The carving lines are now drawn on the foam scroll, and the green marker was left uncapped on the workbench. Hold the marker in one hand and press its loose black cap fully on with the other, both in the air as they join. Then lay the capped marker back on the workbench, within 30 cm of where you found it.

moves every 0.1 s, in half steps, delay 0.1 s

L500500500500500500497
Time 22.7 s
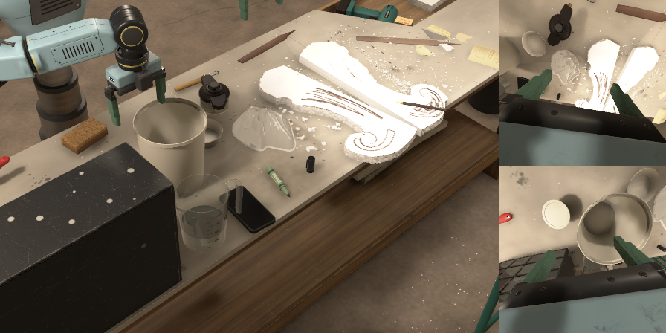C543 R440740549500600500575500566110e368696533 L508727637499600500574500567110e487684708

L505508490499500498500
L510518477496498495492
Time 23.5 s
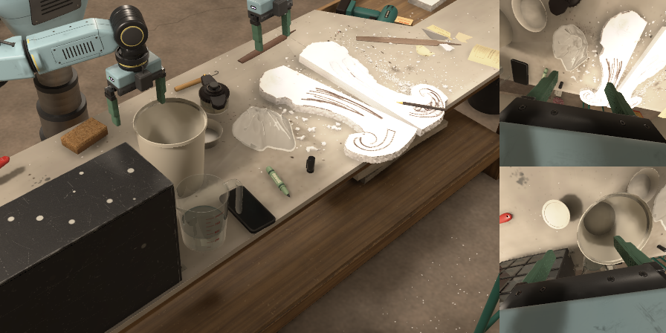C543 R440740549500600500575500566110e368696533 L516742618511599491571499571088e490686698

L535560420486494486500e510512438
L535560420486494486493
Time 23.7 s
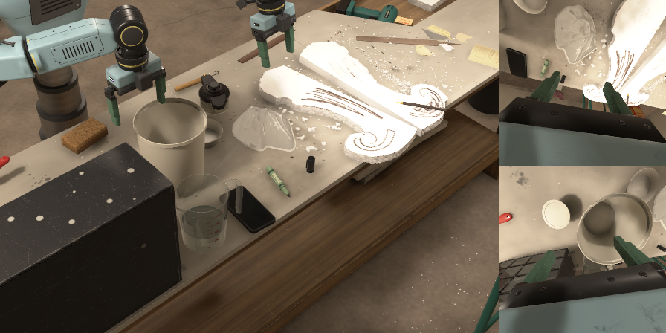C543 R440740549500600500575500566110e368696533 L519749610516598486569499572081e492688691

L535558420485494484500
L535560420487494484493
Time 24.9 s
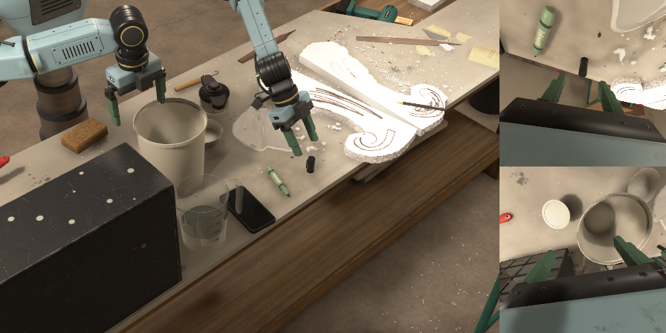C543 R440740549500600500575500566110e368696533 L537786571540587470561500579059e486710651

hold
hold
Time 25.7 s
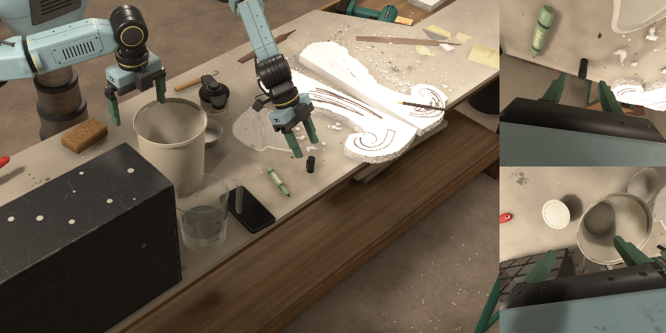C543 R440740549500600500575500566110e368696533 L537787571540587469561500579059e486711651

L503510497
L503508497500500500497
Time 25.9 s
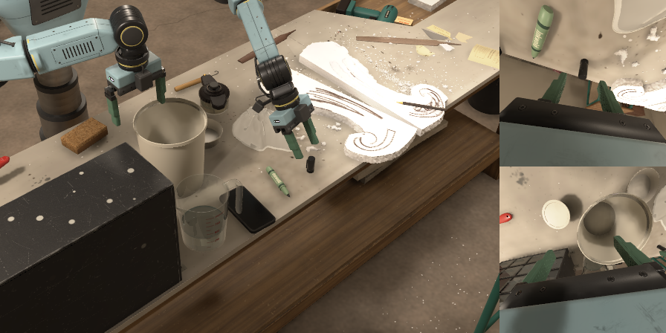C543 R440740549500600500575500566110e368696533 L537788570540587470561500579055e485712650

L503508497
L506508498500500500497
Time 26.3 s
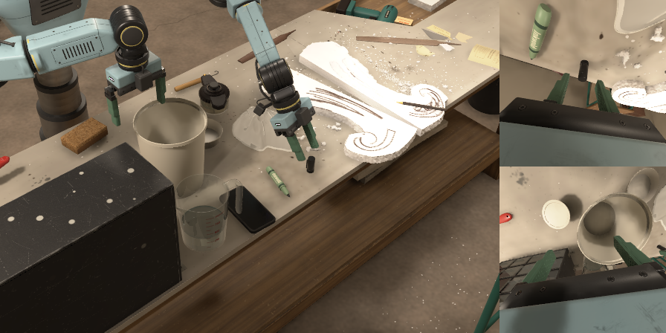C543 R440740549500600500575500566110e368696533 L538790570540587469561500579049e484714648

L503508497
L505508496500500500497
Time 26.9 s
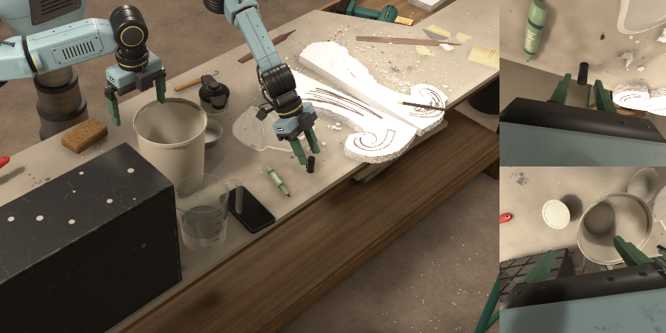C543 R440740549500600500575500566110e368696533 L539793569539587470561500579043e482717645

L503510497
L504510499500500500497
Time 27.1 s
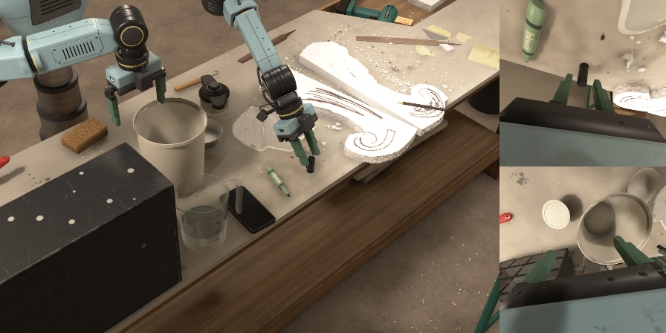C543 R440740549500600500575500566110e368696533 L540794569539587470561500579038e481718644

L504508499
L504508499
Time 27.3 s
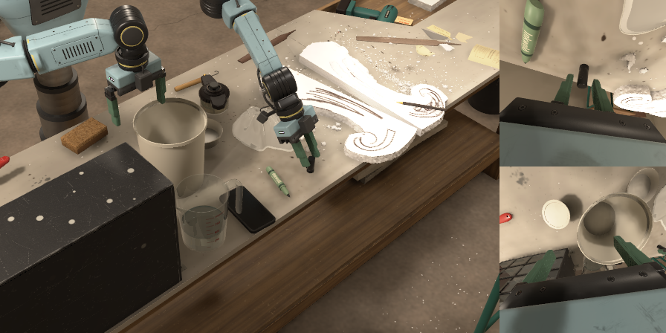C543 R440740549500600500575500566110e368696533 L540795568539587469561500579035e480719643

hold
hold
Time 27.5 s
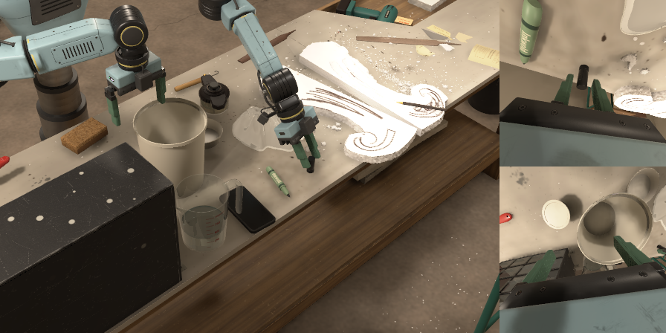C543 R440740549500600500575500566110e368696533 L541795568539587470561500579035e479720642

hold
L502500499500500500465
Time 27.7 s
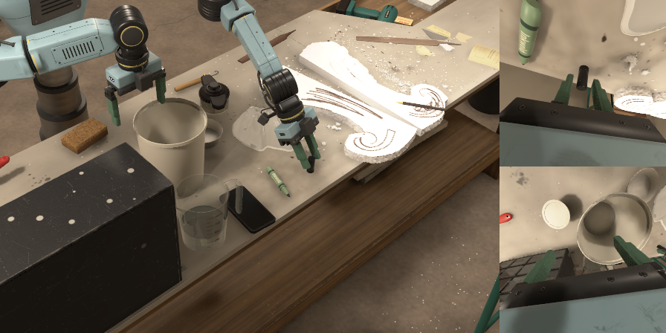C543 R440740549500600500575500566110e368696533 L540796568539587469561500579035e479720642

hold
hold
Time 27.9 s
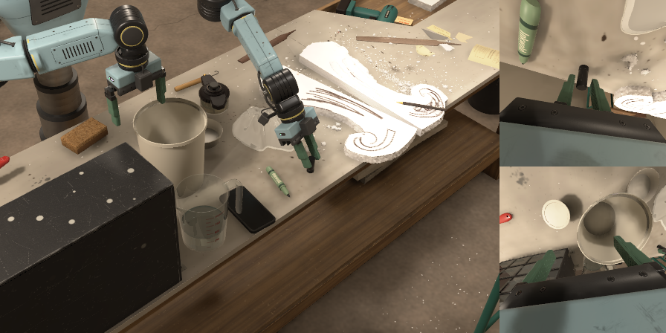C543 R440740549500600500575500566110e368696533 L541796568539587469561500579022e479720641

hold
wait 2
R507498506496496495497 L498480501
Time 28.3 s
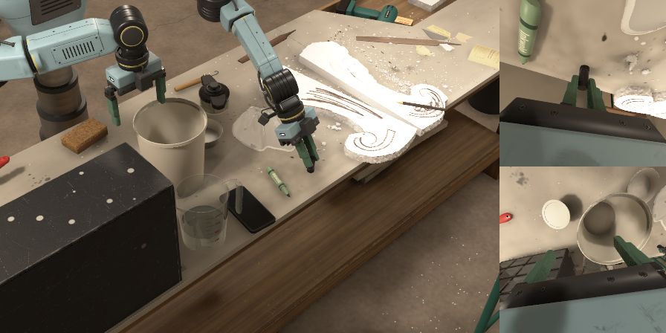C543 R440740549500600500575500566110e368696533 L541796568539587469561500579018e479720641

R516496513491492493490 L493456503500498500500
R524492523487486488500 L479434508500494504500
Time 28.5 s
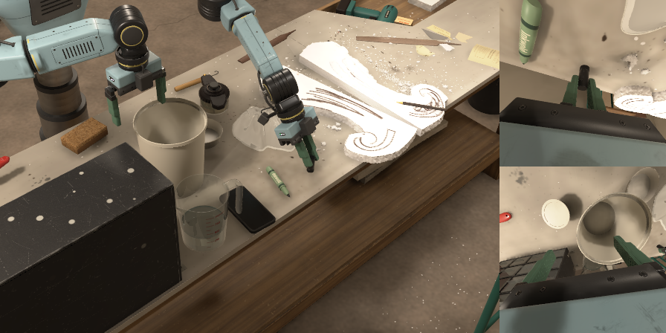C543 R440740549502600499574499567107e368696533 L541794568539587469561500579018e480719642

R531490529483482483493 L466422511502488512500
R534488532480480482500 L453420512505482517500
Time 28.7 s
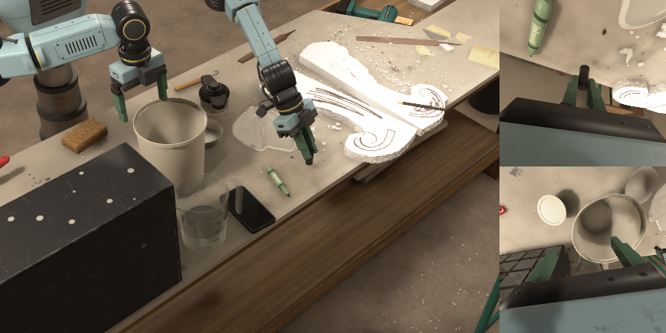C543 R443739551506600494571500571100e369695534 L539787569539587470560501580018e484713647

R536488533479478480492 L442426512507476523500
R539488534479478478500 L439432513506472526500e508448505
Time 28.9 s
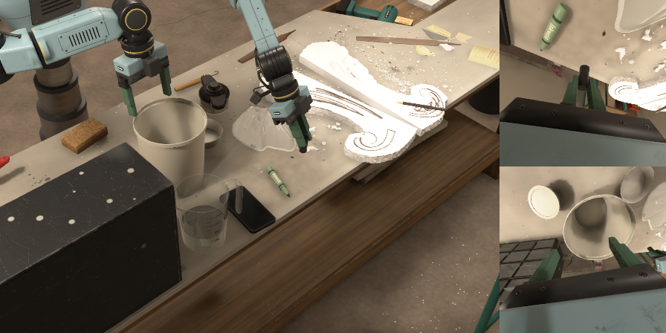C543 R447738555513598487565501576093e371694536 L534778570536590474554503584018e486706650

R539488534479478478493 L436434512506472526500
R539486534479480480500 L435436510506472528500
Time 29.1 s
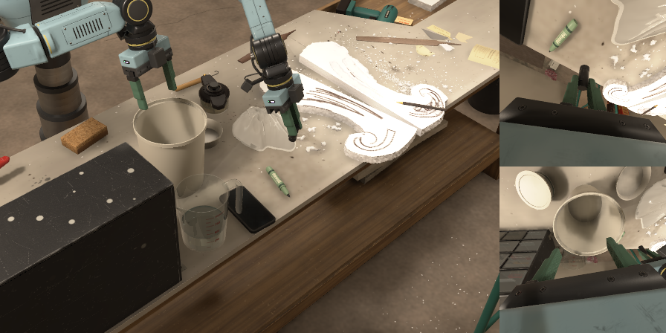C543 R451737558522596480558503581085e373693537 L527771572530593480545505589018e487701652

R540486536479480480492 L437436509506472528500
R540488536479478478500 L435436510508472527500
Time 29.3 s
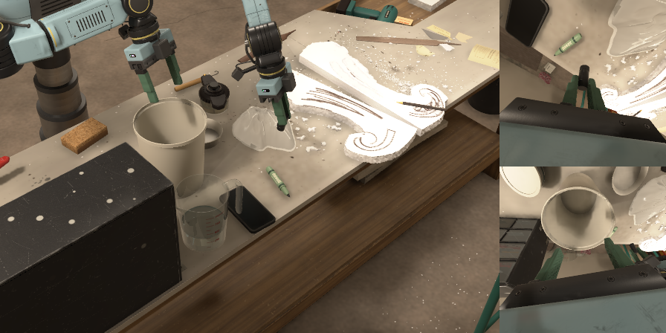C543 R455735562531592475552506585078e375692539 L520764573523596485535507594018e488696652

R538486537477478479493 L435436510508472525500
R536484537478478481500 L435436508506472526500
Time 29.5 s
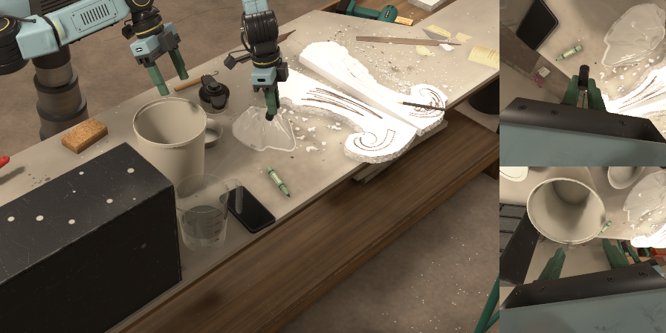C543 R460734566540587470546509588070e377691541 L514757575515598490524506597018e487692653

R538486537479478480492 L435434510506472528500
R538486537479478478500 L435434510506472528500
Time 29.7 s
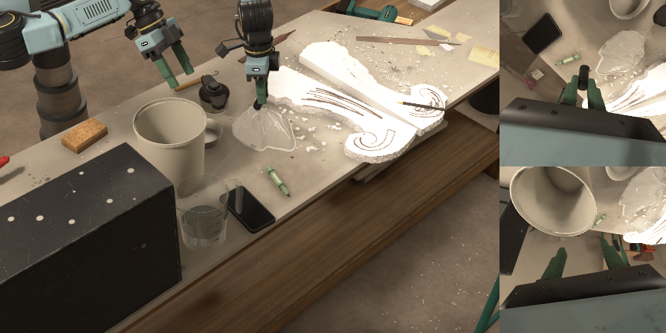C543 R464732570549580466539515591063e379689543 L507750576507600493513506599018e487689653

R538484537479478478494 L436434506506472526500
R535484536480480482500 L440440506507474523500
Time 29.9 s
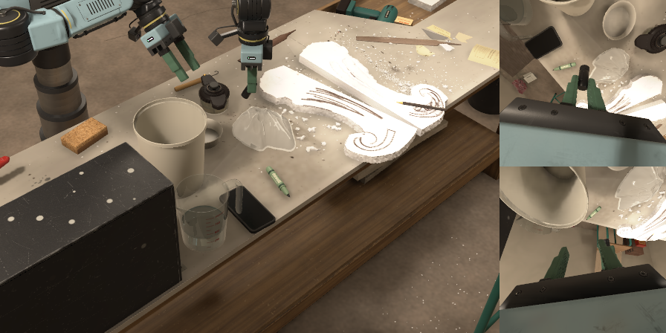C543 R469730574558573464533520592055e381689545 L500742577498600496502504600018e487686653

R532488533483482483497 L447446508506478521500
R525490525486486486500 L461458504505484517500
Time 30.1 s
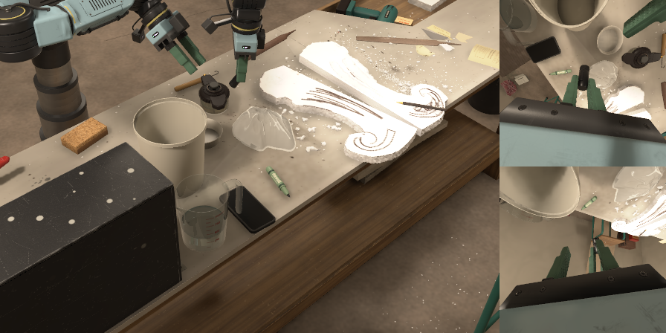C543 R473729578565566463527525593049e383688547 L493735578490599498491501600018e486684653

R515492518490490491500 L473472502502488512500
R508496510496494495500 L486486501
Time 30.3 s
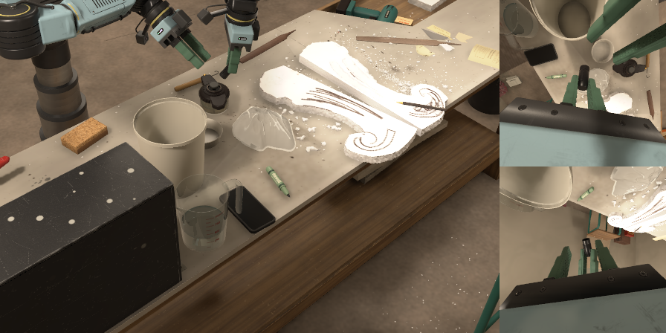C543 R476727581571561463523529593046e384688549 L489730579483599499485498599018e486682653

R503500503499498498500 L496496501501498502500
R500500500 L500500500
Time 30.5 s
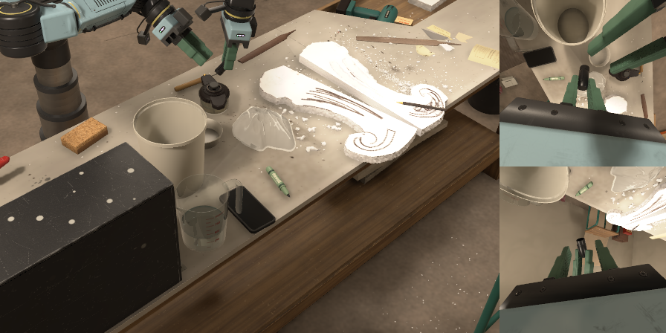C543 R477727582573558464521531593046e385687549 L487729579481598499482497598018e486682653

hold
hold
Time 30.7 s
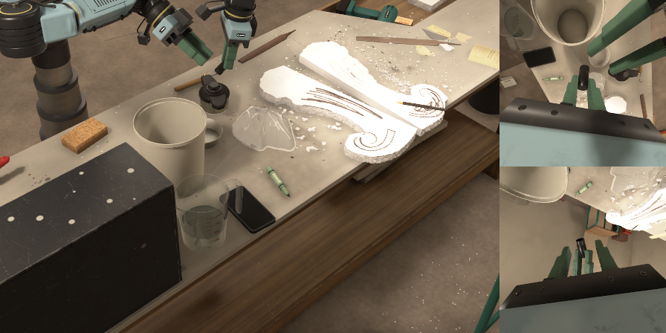C543 R477727582573558464521531593046e385687549 L487729579481598500482497598018e486682653

hold
hold
R515504490
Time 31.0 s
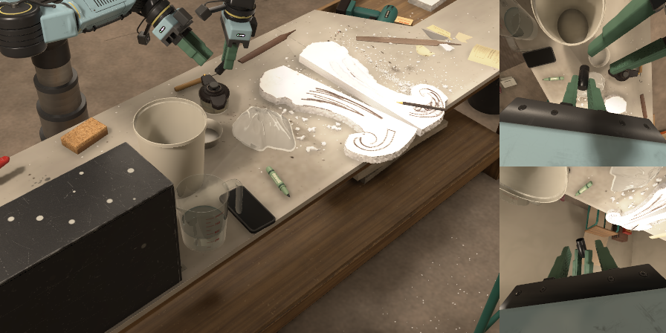C543 R477727582573558464521531593046e385687549 L487729579481598500482497598018e486682653

R531510481
R538514481
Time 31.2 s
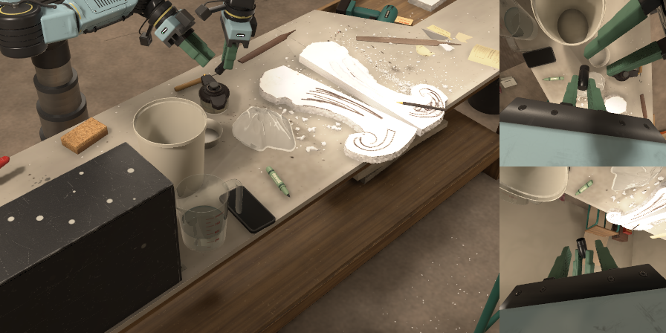C543 R479727580573558464522530593046e385688549 L487729579481598500482497598018e486682653

R534516482
R527516487
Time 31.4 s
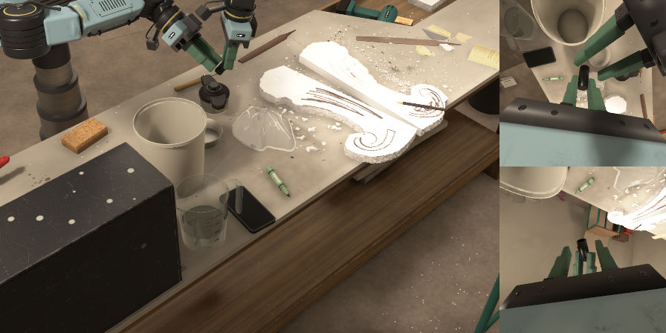C543 R483729578573558464522530593046e386689551 L487729579481598500482497598018e486682653

R520514490
R510508494
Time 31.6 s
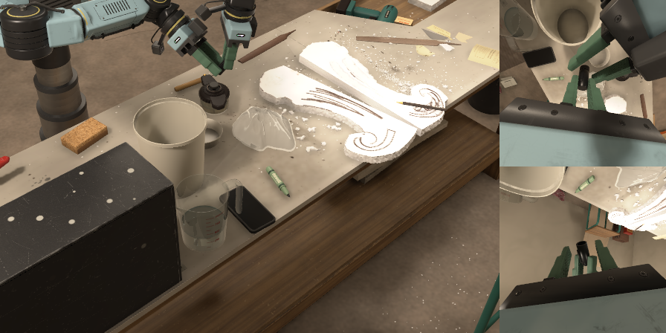C543 R486731577573558464521530593046e387690552 L487729579481598500482497598018e486682653

hold
hold
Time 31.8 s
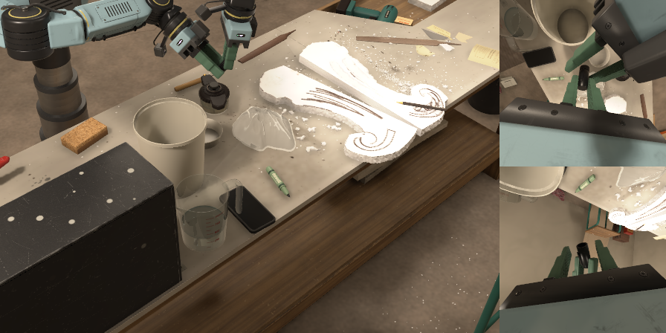C543 R487732576573558464522531593046e387691552 L487729579481598500482497598018e486682653

R500500500500500500460
R500500500500500500460
R500500500500500500460
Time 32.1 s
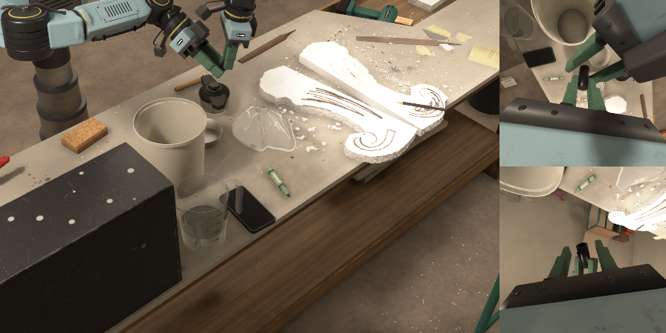C543 R487731576573558464522531593042e387691552 L487729579481598500482497598018e486682653

R500500500500500500473
R500500500
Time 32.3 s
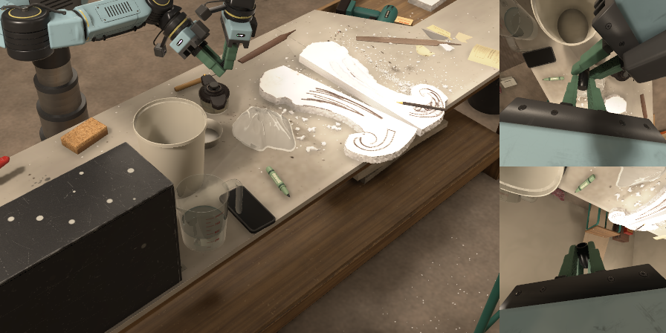C543 R487732576573558464521531593019e387691552 L487729579481598500482497598018e486682653

hold
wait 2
L500500500500500500528
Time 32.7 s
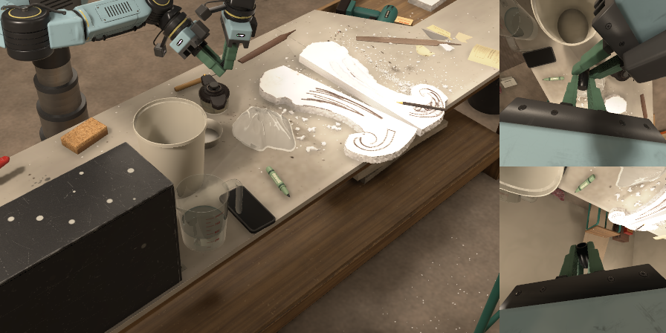C543 R487732576573558464521530593019e387691552 L487729579481598500482497598018e486682653

hold
hold
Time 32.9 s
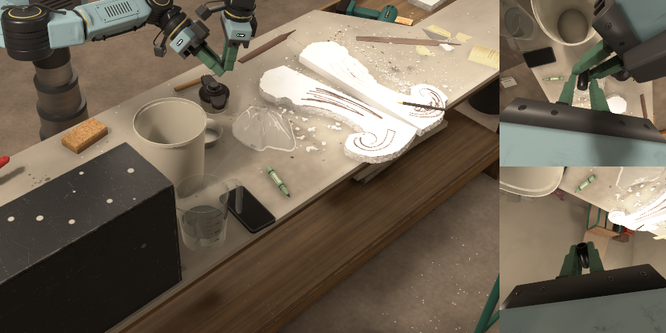C543 R487732576573558464522531593019e387691552 L487729579481598500482497598034e486682653

hold
R494508500 L504492500
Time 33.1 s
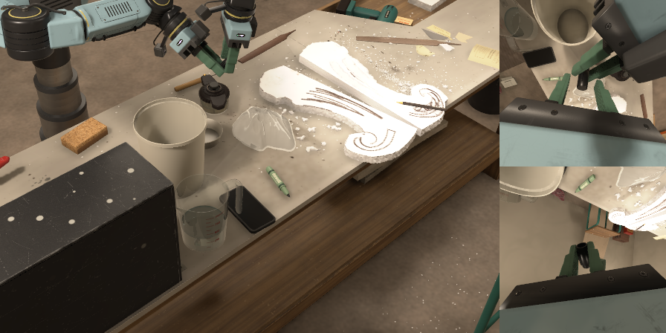C543 R487732576573558464522531593019e387691552 L487729579481598500482497598046e486682653

R482522498e490520485 L513478501500498500500
R462518502e482516475 L518482497498490501500
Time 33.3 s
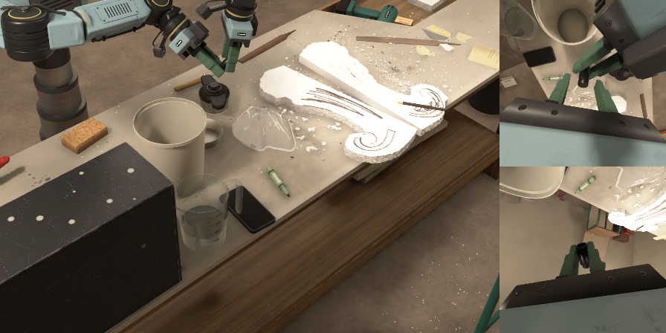C543 R486733576573558464521531593019e387691552 L488728579481598500482497598046e486681653

R442496510e476496471 L519504493496478501500
R435474515504502499500e474482472 L520524490496470501500
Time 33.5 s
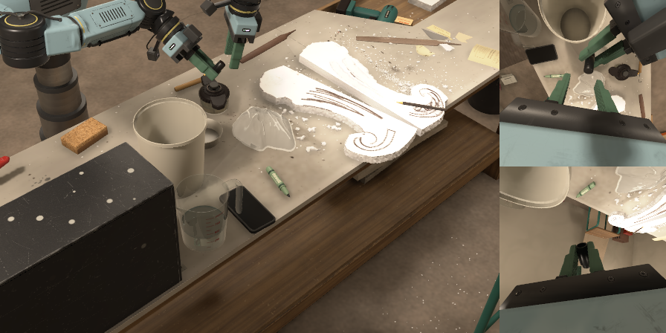C543 R480734577573558464521530593019e385693549 L490726579481598498476498597046e486680653

R440458512513506499500e472476472 L520534490496466501500
R461458498521510498500 L518540486496466501500
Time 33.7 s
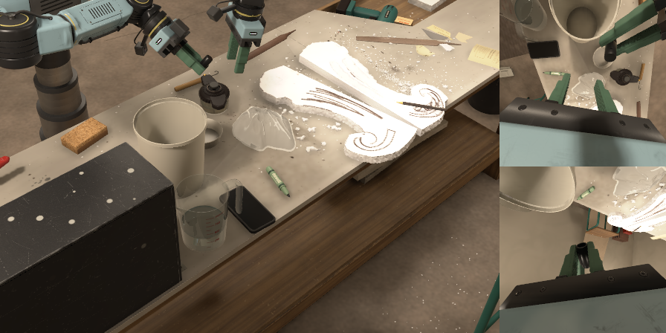C543 R473731579573558465522528593019e382692546 L492729578480598494465499594046e486682654

R486472480527514498500 L516544487496466500500
R506482466532516498500 L518542486494464500500
